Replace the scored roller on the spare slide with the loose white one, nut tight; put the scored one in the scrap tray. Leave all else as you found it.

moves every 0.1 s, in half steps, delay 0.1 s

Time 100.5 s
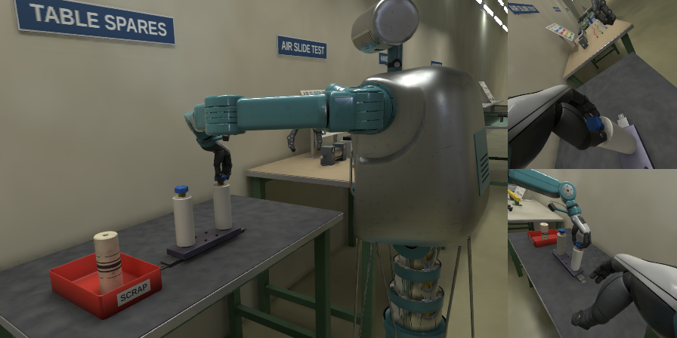C511 R545545578490591459403501525072t515503624i521590626m504590625e631511637 L473564560500600500466500406031t517478625i524434625m503429626e485510471

L494498502t497500499i500499499m499497500
L497498500500496500500t498500499i500499499m500496500
L497476500t498507499i499491500m500491500
L500450497500496500500t499513499i498483500m501487499
L510438484500490497500t500517500i497478501m501484500
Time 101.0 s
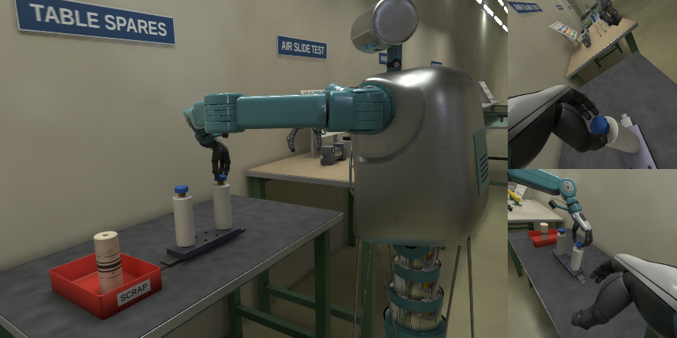C511 R545545578490591459403501525072t515503624i521590626m504590625e631511637 L473558560500600500469500405048t514485624i523424625m503420626e485508470

L521442465502480493500t501516500i498481500m501483499
L529458449503472490500m501489500e504472425
L532476441503468488500t501505500i500496500m501496500e508478420
L535488441503466488500
L535490441503466488500
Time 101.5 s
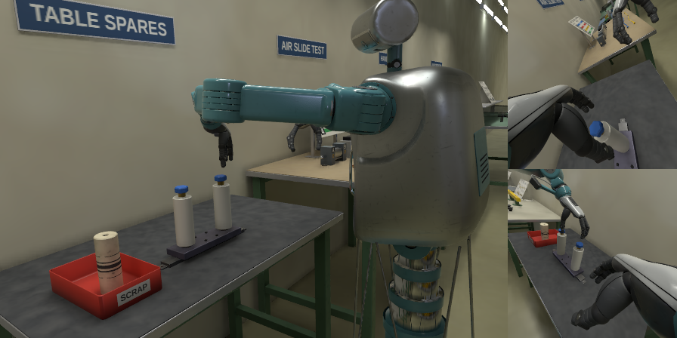C511 R545545578490591459403501525072t515503624i521590626m504590625e631511637 L480549548508600504493504400081t515501624i521405625m504405625e486502452

L534488440503466488500m500501500
L534488440503464488500
L534490443503466488500
L533490445503468488500
L528492455503474490500
